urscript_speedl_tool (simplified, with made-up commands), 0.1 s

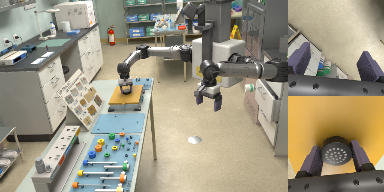R -190 787 1832, 0 100 0, -98 0 -21, 57. L 255 600 1164, 0 100 0, -62 0 78, 94. Base. Camera 864, -3 42 91, 100 8 0

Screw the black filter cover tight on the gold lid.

right: speedl(in_tool([0.000, 0.000, 0.000, 0.00, 0.01, 2.08]), a=5)
right: rq_move(116)
left: speedl(in_tool([0.000, 0.000, 0.000, 0.00, 0.00, 0.00]), a=5)
left: rq_move(0)
set_base([0.000, 0.000, 0.00])
